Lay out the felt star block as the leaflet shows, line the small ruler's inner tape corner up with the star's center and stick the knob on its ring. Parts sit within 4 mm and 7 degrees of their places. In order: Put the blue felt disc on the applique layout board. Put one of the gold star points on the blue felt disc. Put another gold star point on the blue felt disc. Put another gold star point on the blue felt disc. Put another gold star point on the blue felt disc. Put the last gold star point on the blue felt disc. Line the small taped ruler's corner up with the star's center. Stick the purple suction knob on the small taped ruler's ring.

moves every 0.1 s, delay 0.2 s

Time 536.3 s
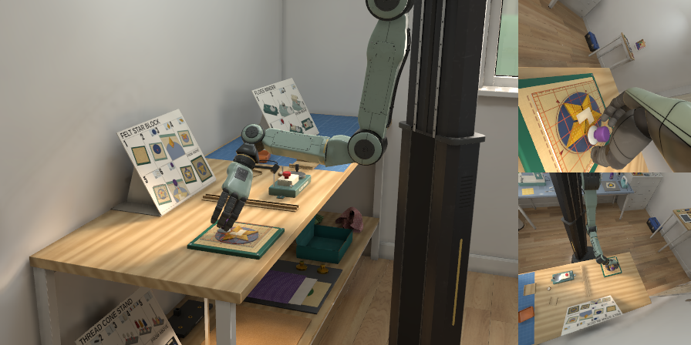C517 R478669705458591501498500400053t519520648i527593650m505592650r484593646e578614706

R507475499t501495500i500504500m500505500r500505500
R512470499t500492500i500508500m500508500r500508500
R516466500t500493500
R518464500
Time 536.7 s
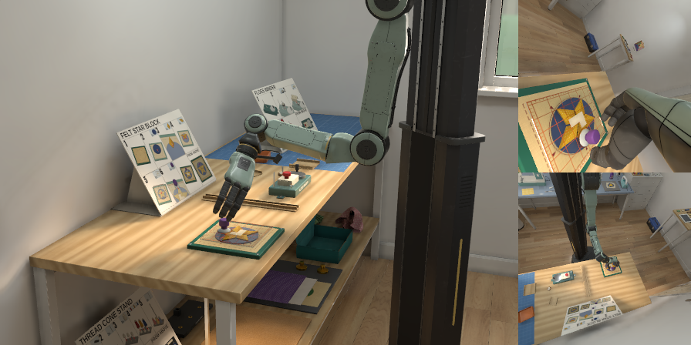C517 R481658705457591501498501400062t520516648i527597650m505597650r484597646e581614705

R518467499
R515472499
R510480500
R506488500
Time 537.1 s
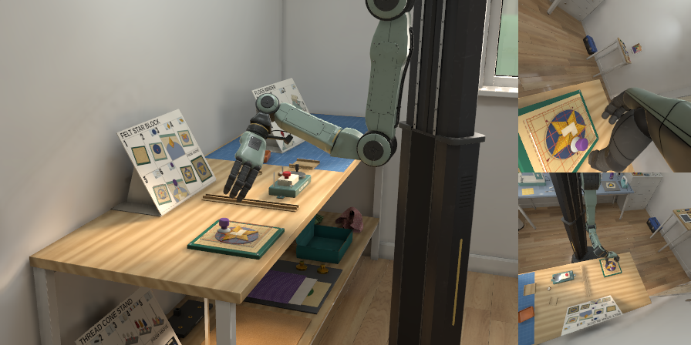C517 R488644705457590501498501400069t519512648i527601650m505600650r484601646e585614704

R503494500
hold
hold
hold
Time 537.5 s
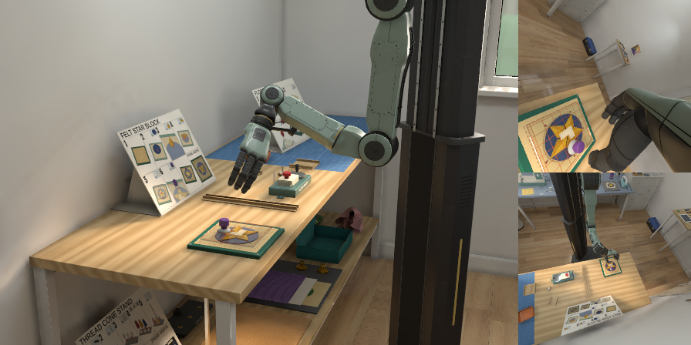C517 R490640705458591501498500400069t519512648i527601650m505600650r484601646e585614704

hold
hold
hold
hold
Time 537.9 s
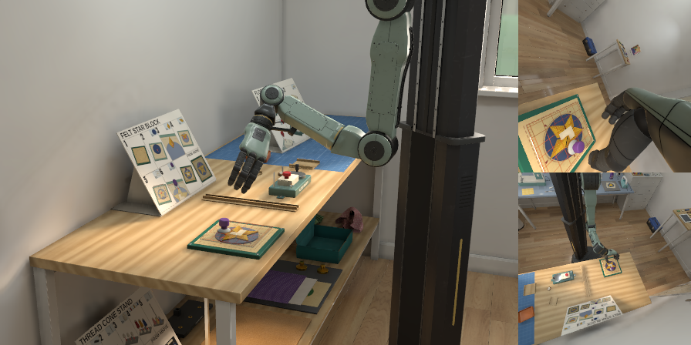C517 R490640705458591501498500400069t519512648i527601650m505600650r484601646e585614704

hold
hold
hold
